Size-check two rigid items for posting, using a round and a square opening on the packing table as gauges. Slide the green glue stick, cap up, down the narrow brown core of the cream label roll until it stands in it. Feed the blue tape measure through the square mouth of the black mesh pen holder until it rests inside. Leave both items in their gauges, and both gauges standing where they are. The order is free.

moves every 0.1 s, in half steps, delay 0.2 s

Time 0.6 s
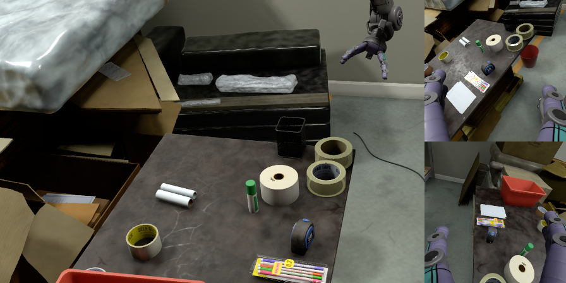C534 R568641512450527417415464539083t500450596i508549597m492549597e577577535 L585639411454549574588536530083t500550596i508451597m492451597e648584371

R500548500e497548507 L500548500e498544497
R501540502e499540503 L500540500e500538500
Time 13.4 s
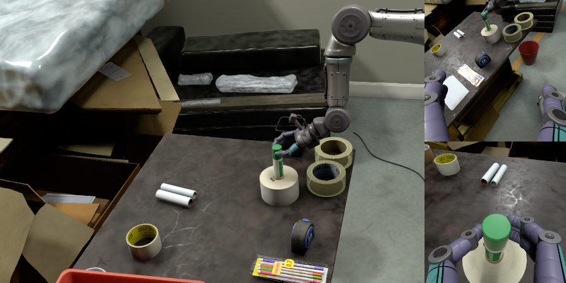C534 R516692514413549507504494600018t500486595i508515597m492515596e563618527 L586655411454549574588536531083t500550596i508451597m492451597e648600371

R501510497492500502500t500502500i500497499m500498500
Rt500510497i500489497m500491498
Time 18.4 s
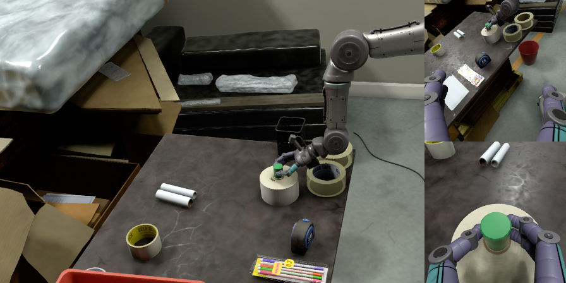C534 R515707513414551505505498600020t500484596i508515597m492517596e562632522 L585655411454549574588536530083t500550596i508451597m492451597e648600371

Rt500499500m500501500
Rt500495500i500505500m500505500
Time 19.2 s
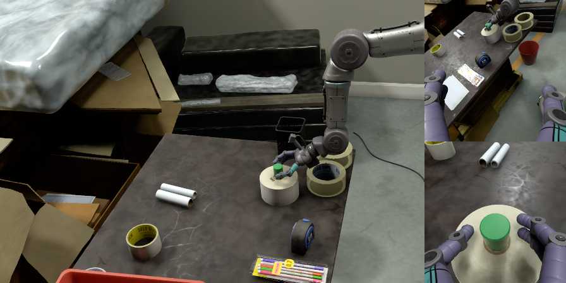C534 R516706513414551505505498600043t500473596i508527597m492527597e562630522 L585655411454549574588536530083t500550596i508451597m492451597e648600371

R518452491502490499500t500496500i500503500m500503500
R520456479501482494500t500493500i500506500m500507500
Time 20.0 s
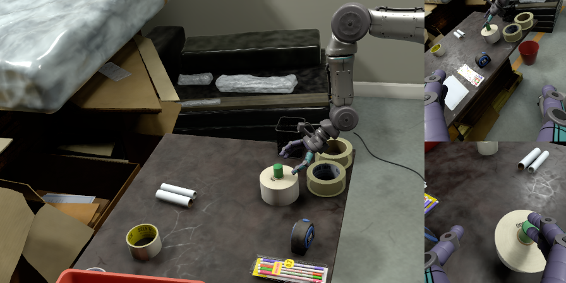C534 R523695499423558473465497594059t500465596i508535597m492535597e563617526 L585655411454549575588536531083t500550596i508451597m492451597e648600371

R518524437497442499500
R516530438496444500500
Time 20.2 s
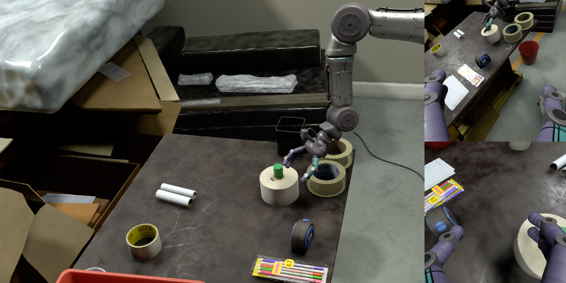C534 R526696491433559456444498583059t500465596i508535597m492535597e563619526 L585655411454549575588536530083t500550596i508451597m492451597e648600371

R515532448497452502500
R512532462497464502500
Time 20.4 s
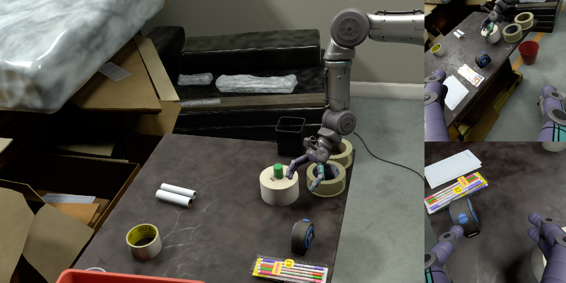C534 R528699484444559442428499569059t500464596i508535597m492535597e563623525 L585655411454549574588536530083t500550596i508451597m492451597e648600371

R507528477497478502500
R504520488498490501500
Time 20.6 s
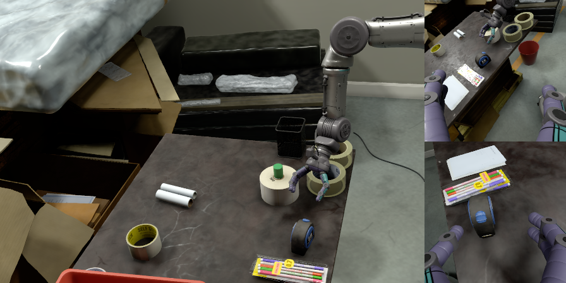C534 R530703479454558433417499556059t500464596i508535597m492535597e562628523 L585655411454549574588536530083t500550596i508451597m492451597e648600371

R502510496
hold
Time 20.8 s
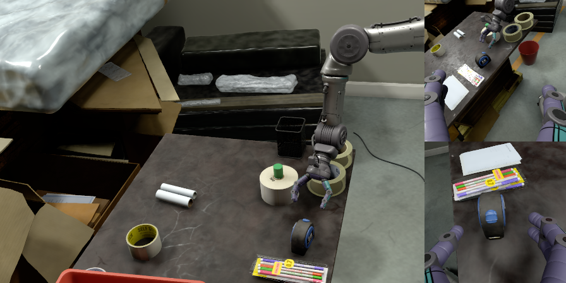C534 R530706477458557429414500551059t500464596i508535597m492535597e562630521 L585655411454549574588536530083t500550596i508451597m492451597e648600371

hold
R500508496
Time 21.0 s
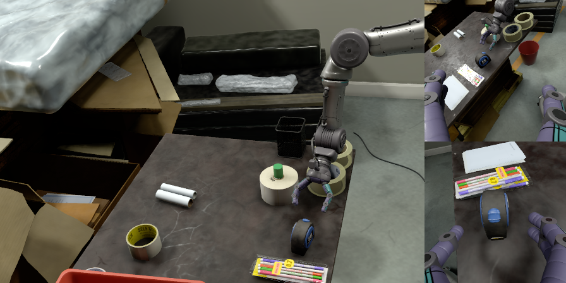C534 R530707476458557429414500550059t500464596i508535597m492535597e562630521 L585655411454549574588536530083t500550596i508451597m492451597e648600371

R496518490
R493530488
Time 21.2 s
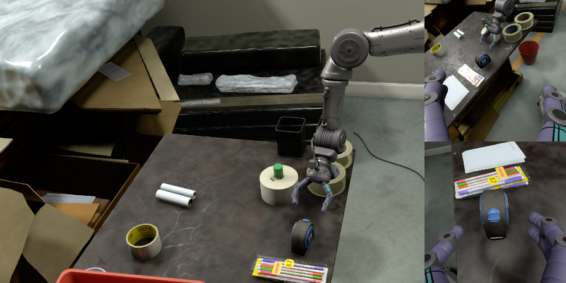C534 R530708476458557429414500550059t500464596i508535597m492535597e562631520 L585655411454549574588536530083t500550596i508451597m492451597e648600371

R492538484499500498500t500504500i500498500m500498500
R492538484t500507500i500495500m500495500
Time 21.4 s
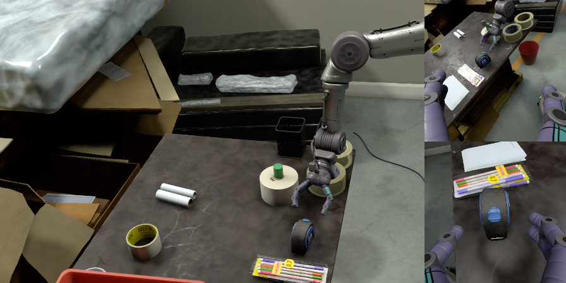C534 R530710475458557429414500550059t500464596i508535597m492535597e562634518 L585655411454549574588536530083t500550596i508451597m492451597e648600371

R493532485
R495524489t500503500i500495500m500495500
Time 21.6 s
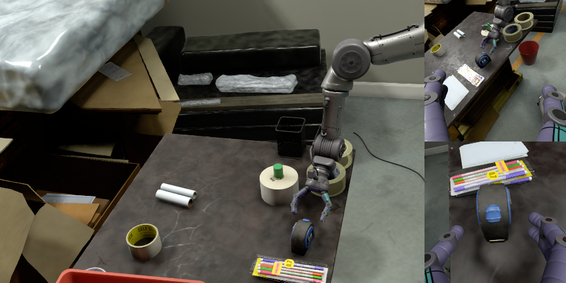C534 R529714473459557429413501550057t500466596i508534597m492535597e562639515 L585655411454549574588536530083t500550596i508451597m492451597e648600371

R497514495i500495500m500495500
R499506498i500495500m500495500
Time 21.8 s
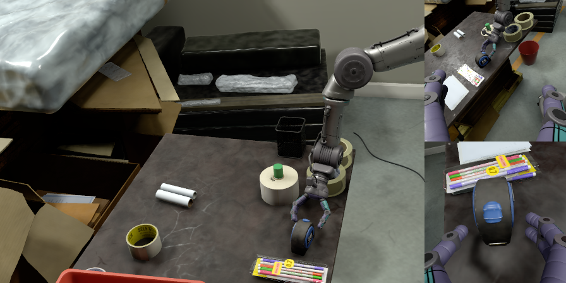C534 R528718472459557429414501550050t500470596i508531597m492531597e563642513 L585655411454549574588536530083t500550596i508451597m492451597e648600371

Rt500501500i500495500m500495500
R500500500t500503500i500495500m500495500
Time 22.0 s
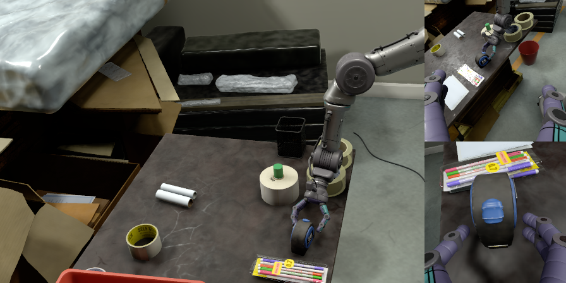C534 R528719471459557429413501550047t500470596i508529597m492529597e563643512 L585655411454549574588536530083t500550596i508451597m492451597e648600371

Rt500504500i500495500m500495500
Rt500505500i500495500m500495500
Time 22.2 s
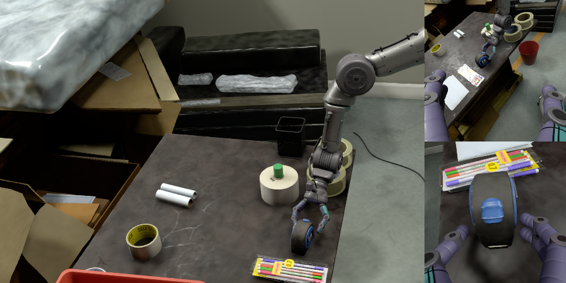C534 R528719471459557429414501550044t500471596i508526597m492526597e563643512 L585655411454549574588536530083t500550596i508451597m492451597e648600371

Rt500505500i500495500m500495500
Rt500505500i500495500m500495500
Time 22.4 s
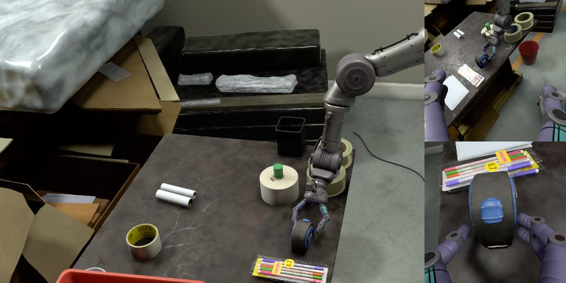C534 R528719471459557429414501550037t500474596i508522597m492523597e563643512 L585655411454549575588536530083t500550596i508451597m492451597e648600371

Rt500505500i500495500m500495500
Rt500504500i500495500m500495500
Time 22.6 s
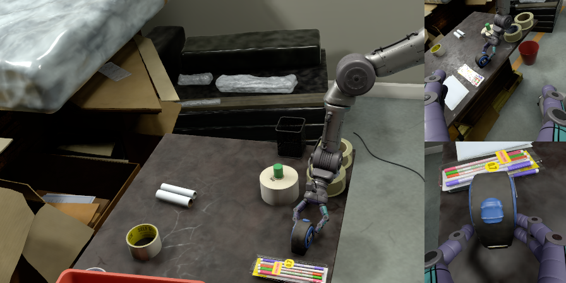C534 R528719471459557429414501550033t500476596i508521597m492521597e563643512 L585655411454549575588536530083t500550596i508451597m492451597e648600371

Rt500501500i500499500m500499500
Rt500514496i500490497m500490497
